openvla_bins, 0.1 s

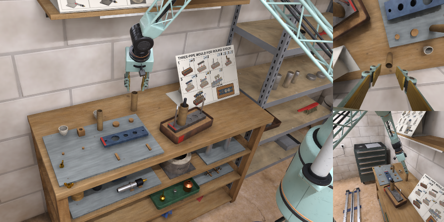R -152 -124 1459, -16 49 86, -98 1 -19, 58. Camera 947, 11 -80 -59

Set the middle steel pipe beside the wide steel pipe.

127 127 130 129 127 128 83
